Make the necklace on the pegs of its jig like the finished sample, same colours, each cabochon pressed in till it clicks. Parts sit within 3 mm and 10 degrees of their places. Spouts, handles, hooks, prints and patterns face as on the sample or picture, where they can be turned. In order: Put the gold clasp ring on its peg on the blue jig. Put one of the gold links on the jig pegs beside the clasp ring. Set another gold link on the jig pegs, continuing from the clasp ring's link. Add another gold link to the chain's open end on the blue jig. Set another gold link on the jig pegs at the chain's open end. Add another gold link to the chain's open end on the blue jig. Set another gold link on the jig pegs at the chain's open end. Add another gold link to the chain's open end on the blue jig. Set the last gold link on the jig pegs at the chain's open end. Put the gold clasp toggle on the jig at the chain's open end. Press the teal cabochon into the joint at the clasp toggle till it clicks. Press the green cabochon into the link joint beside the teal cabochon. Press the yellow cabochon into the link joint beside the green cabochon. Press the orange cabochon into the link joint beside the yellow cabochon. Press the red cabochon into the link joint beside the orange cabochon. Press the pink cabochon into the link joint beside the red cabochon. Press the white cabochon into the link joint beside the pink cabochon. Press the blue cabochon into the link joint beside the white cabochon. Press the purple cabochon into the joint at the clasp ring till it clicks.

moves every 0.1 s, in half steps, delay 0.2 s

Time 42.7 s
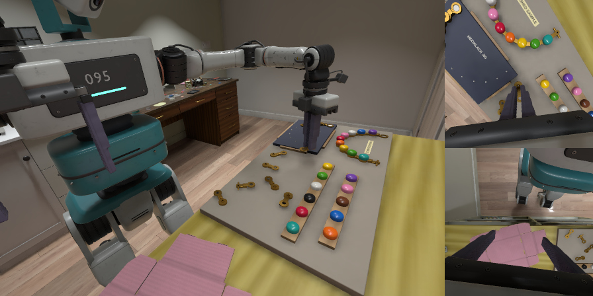C528 R437546315500600500572500569128e381496268 L565586403500600499534499406010e527519468

L509500551500578500500
L511500557500588500500
L511500559500592500500
L511500559500592500500
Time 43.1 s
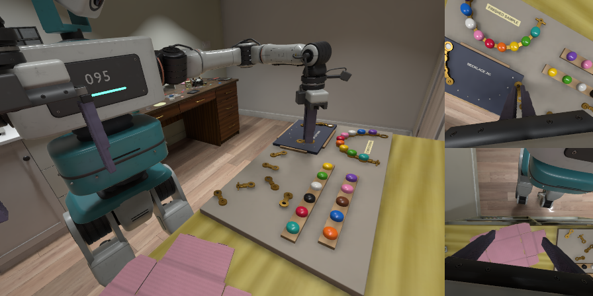C528 R437546315500600500572500569128e381496268 L567585414500600500477500403010e523517475

L511500559500592500500
L511500559500594500500
L511500559502594500500e479494525
L511500559502594500500e479498523
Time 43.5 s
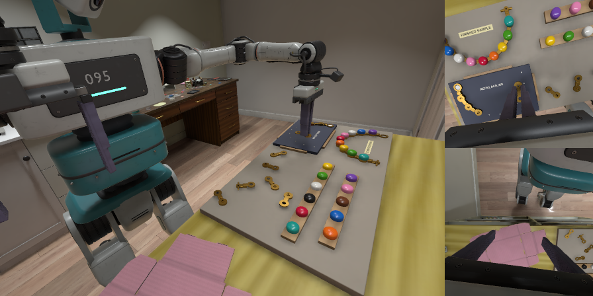C528 R437546315500600500572500569128e381496268 L569585427500600500419500441010e517515481

L511500559500594500500e477496521
L511500559500592500500e479494519
L511500559502592500500
L511500559502594500500
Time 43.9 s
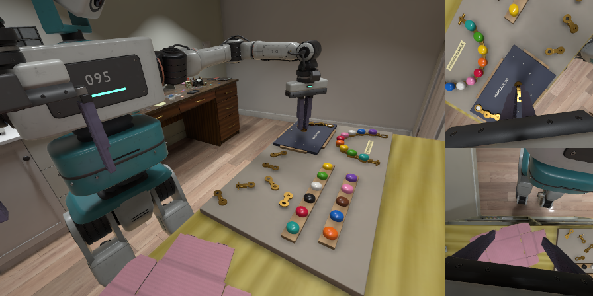C528 R437546315500600500572500569128e381496268 L572585440500600500400500508010e512514486

L511500559500592500500
L511500557500590500500
L509504551500582500500
L508508543502568500500
